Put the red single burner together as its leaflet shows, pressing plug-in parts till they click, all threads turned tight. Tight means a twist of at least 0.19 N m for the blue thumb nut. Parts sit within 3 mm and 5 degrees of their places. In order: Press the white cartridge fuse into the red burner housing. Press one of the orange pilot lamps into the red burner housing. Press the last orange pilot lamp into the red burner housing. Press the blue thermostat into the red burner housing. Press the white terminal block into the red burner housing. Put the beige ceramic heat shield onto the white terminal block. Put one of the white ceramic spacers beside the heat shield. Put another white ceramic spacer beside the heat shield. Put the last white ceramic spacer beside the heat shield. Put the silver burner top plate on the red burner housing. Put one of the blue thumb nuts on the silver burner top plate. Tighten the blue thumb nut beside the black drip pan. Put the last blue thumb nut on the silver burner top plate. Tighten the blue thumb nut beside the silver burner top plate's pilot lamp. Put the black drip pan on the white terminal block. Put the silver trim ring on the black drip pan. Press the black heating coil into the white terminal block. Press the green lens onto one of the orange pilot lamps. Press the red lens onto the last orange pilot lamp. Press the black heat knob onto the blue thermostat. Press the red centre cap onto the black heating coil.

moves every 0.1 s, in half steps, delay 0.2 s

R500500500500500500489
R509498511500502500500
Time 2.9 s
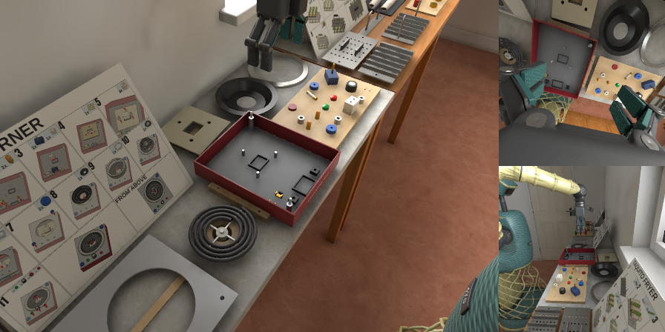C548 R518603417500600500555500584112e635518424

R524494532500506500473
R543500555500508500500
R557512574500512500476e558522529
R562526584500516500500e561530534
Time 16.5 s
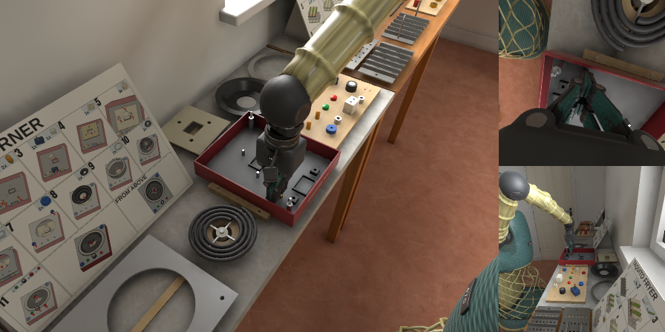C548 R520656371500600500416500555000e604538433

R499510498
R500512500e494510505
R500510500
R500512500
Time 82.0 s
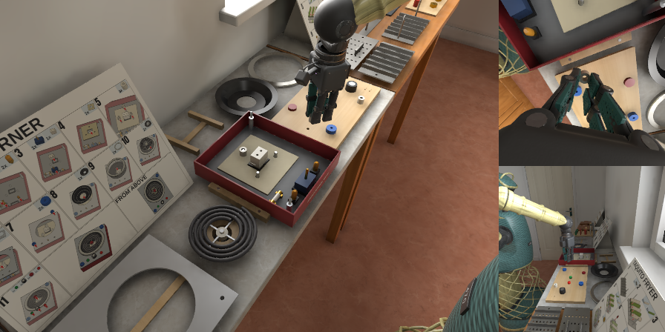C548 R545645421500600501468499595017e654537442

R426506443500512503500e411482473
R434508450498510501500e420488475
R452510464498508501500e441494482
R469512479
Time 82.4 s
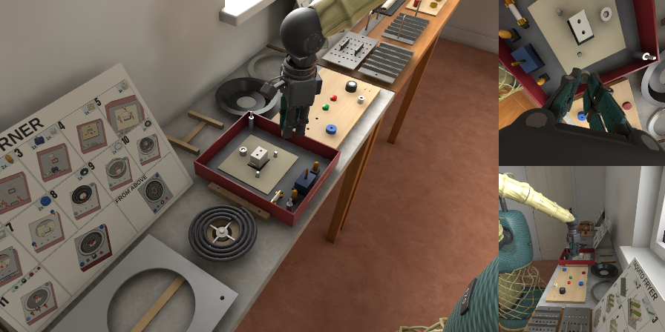C548 R528646408500600501477499597017e633531436

R485510491
R495510496
hold
hold
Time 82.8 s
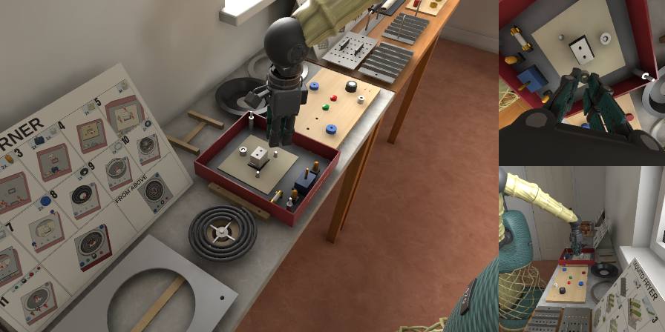C548 R522648404500600500480500598017e623530433

hold
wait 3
R507510500
R513520500
R513526500
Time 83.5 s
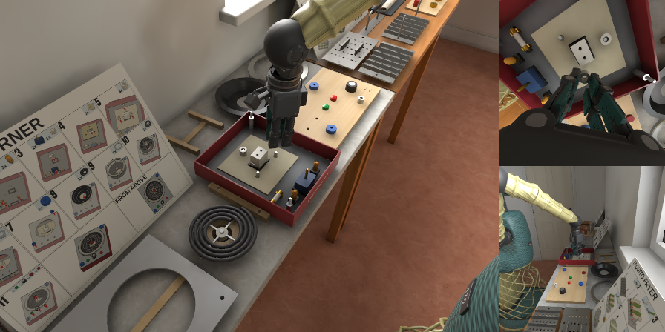C548 R522649404500600500480500598017e622531433

R510526500
R506526501
R503524500e492512506
R500518500
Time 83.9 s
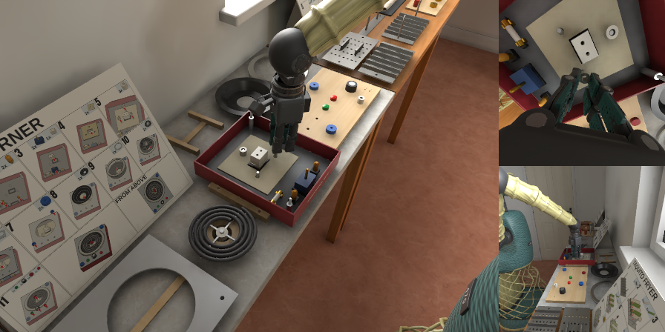C548 R524654404500600500480500598017e622531434

R500512500
R500506500
R500506500
hold
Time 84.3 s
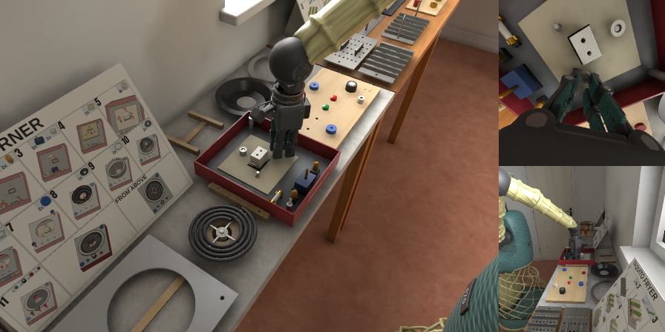C548 R525658404500600500480500598017e621533435

hold
hold
R499500498500502500510
R499500498500502500506
hold
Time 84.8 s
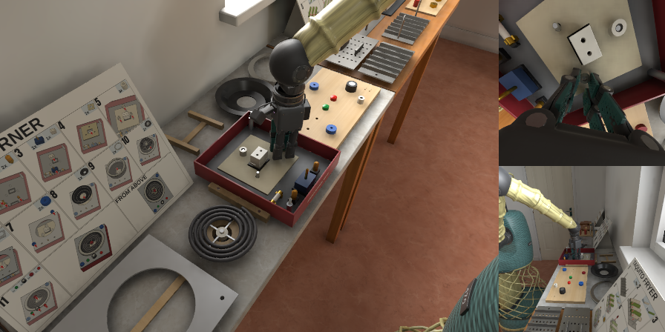C548 R525659404499600500480500598017e620533435

hold
hold
hold
R503472500500498500500
R508444507500496500500
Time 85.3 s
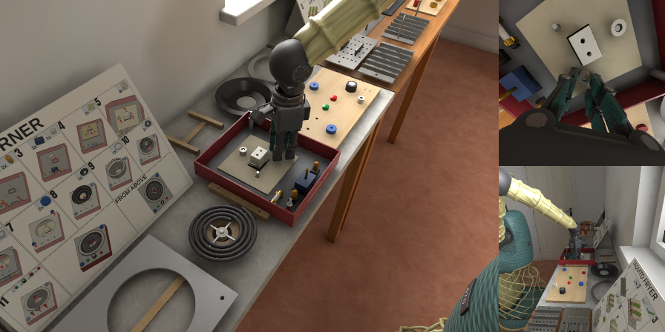C548 R525659404499600500480500598023e620533434

R531432527500486500500e571494514
R557440547500476500503e599512530
R574462564500470500503e613528539
R581482572500466500500e615540541
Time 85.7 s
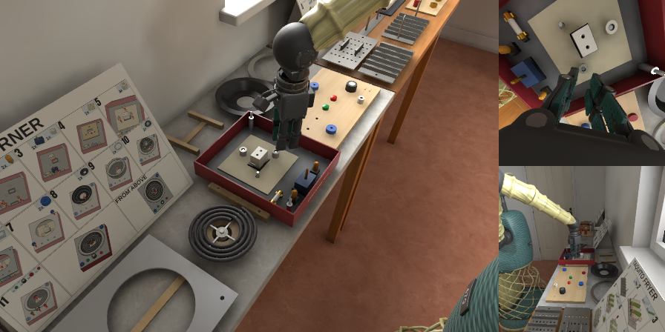C548 R527649406499600500476500597023e628531435

R582494573500462497500e613550539
R585498574500462497500e611556533
R584500574502462499500e613560529
R584502574502462499500e610566524
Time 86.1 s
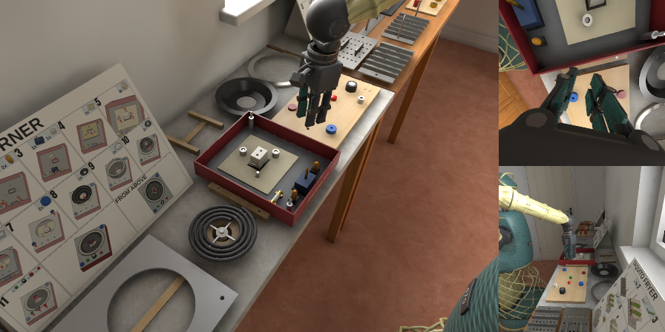C548 R544644421499600500453500588026e653539444

R583502572502464499503e606572520
R582504573500464497500e603578516
R580510572500468497500e597580511
R573518565502474499500e585586508
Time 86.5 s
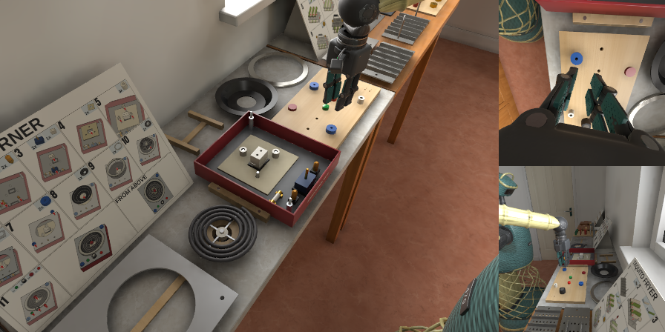C548 R562644437499600500431499572027e678554449

R553522545503482498500e560584512
R532524526503490498500e534576514
R514520512e514554512
R506514505500498497500e503530508
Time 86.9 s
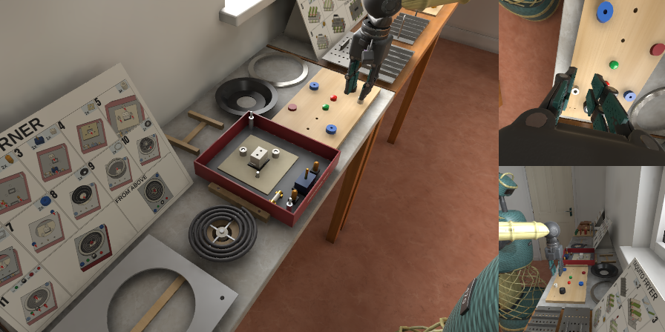C548 R577646450499600499418499557029e697573452

hold
hold
hold
hold
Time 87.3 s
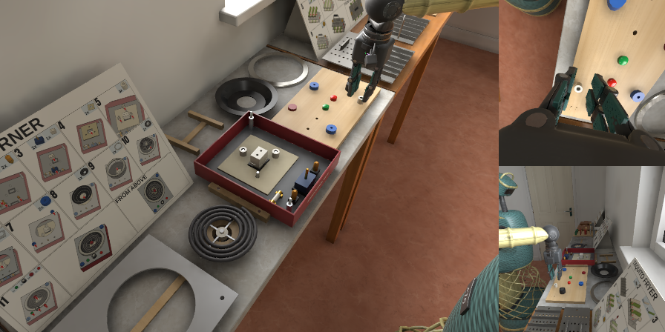C548 R579650452500600500417500555029e699581454

hold
hold
R504514505e506528505
R507528512e512550509
R508534514
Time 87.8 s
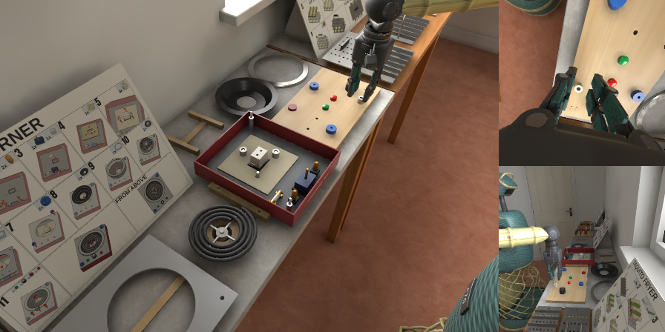C548 R579651452500600500417500555029e699583454

R505530506
R500522500
R498514497
R498508497
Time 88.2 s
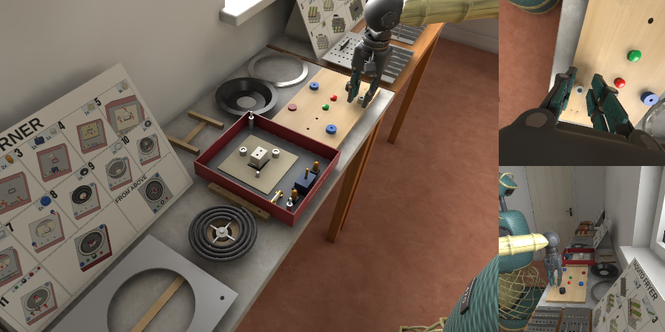C548 R580657454500600499417500555029e700588455

hold
hold
R500500500501500502483
hold
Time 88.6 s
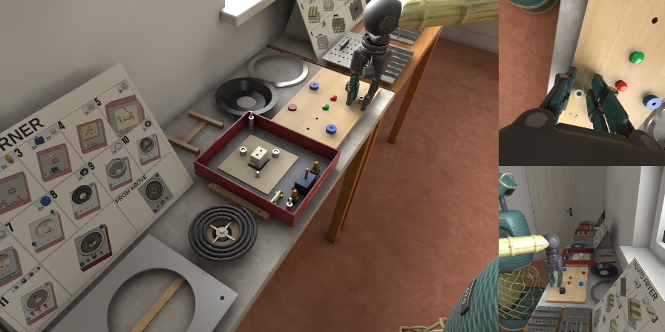C548 R580659454500600500417500555029e700589455

hold
hold
hold
R500498497500500500493
R500500497500500500504
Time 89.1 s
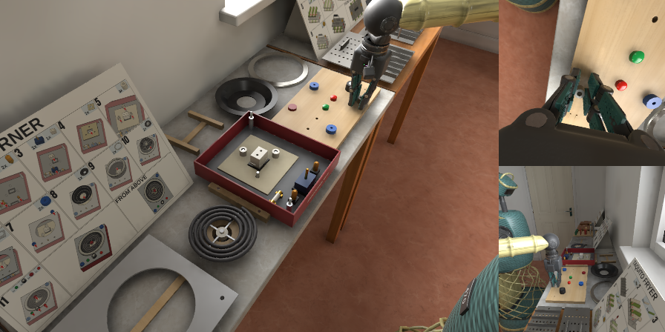C548 R580659454499600500417499555017e700590455

R499500498
hold
hold
hold
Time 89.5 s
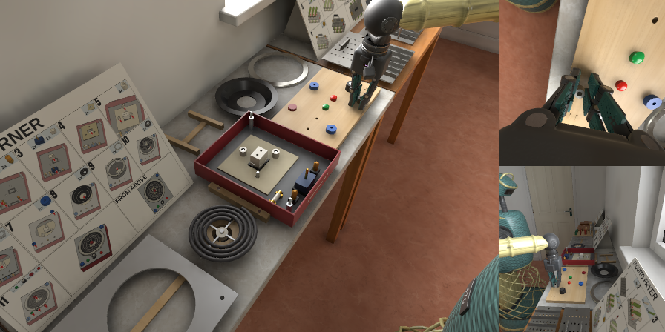C548 R580659454499600500417499555017e700590455

R496474495
R489448489
R468436469
R449444446e442418500
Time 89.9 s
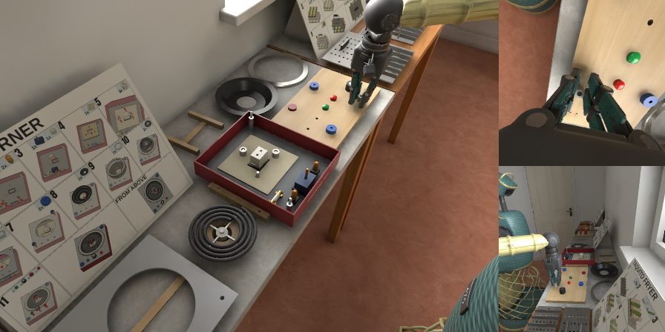C548 R580655454499600500417499555017e700589455

R433462433e422412500
R426480426e413416499
R424492425e406426496
R424498425e401434493
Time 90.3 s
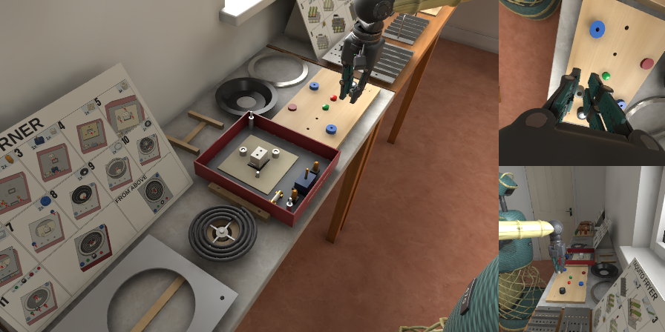C548 R568645442500600501417500555017e689573454

R423500423e399440490
R423500423e397446488
R423500423e398452485
R423500426e397458481
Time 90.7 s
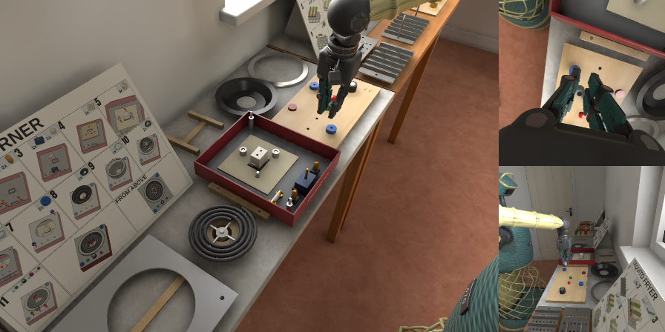C548 R552645426500600501417500555017e668557453

R423500426e396464476
R423500423498500501500e396468474
R423498423e397470471
R423500426e399474467
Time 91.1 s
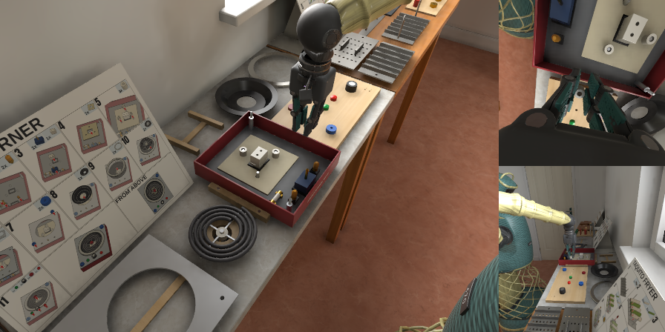C548 R535645410500600501416500555017e645547448

R424502425e400482466
R424504425e404486463
R428510429e406492464
R435516439e416498466
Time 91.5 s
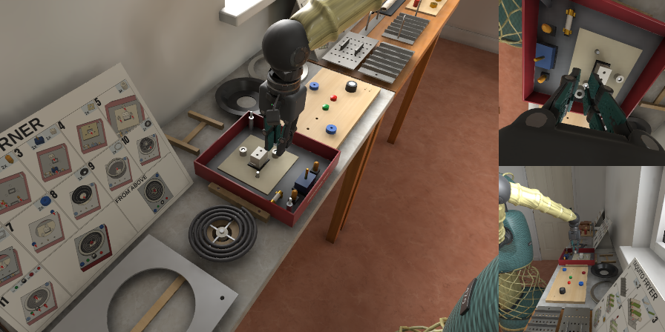C548 R519645394500600500416500555017e623541441

R455520459e439504476
R475520474e463506488
R489516489e482508496
R495512496
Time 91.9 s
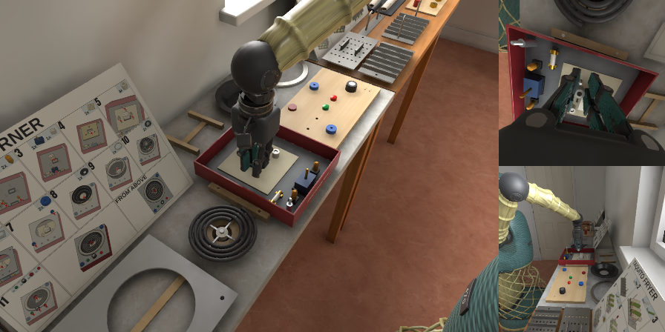C548 R508649383500600500416500555017e605539434

hold
R500502500
hold
hold
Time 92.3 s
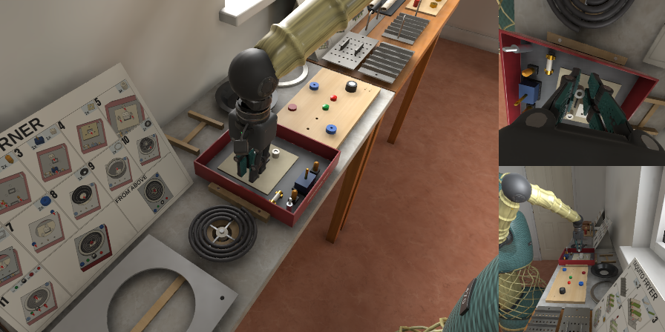C548 R507651382500600500416500555017e603541433

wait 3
R506510508
R509520515
R507528512
R504528505
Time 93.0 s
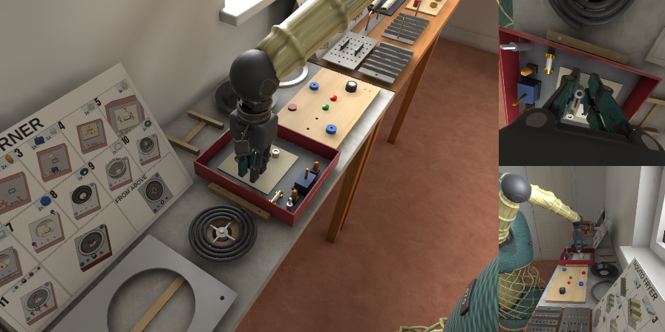C548 R508652383500600500416500555017e603541434

R502524499502500499500
R500516500
R500510500
R500504500
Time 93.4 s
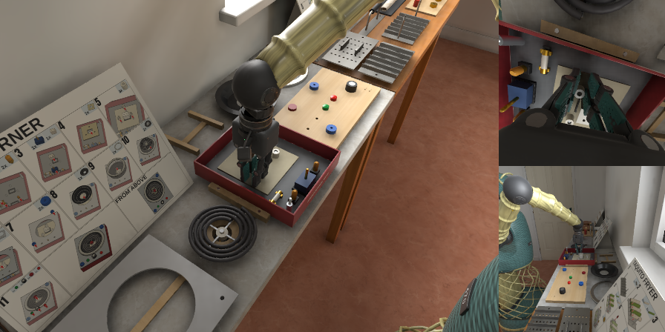C548 R508658384500600500416500555017e602543435

R500502500
hold
hold
R500502500500500500510
R500502500500500500506
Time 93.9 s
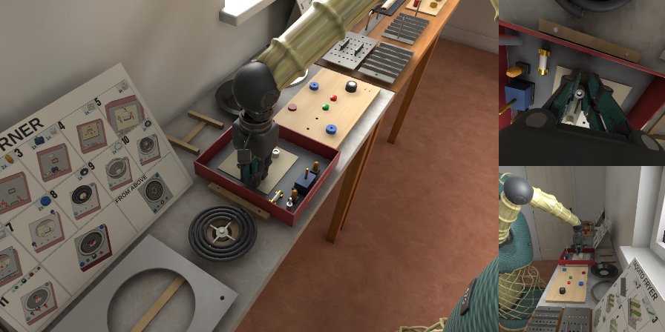C548 R508659384500600500417500555017e601543434

hold
hold
hold
hold
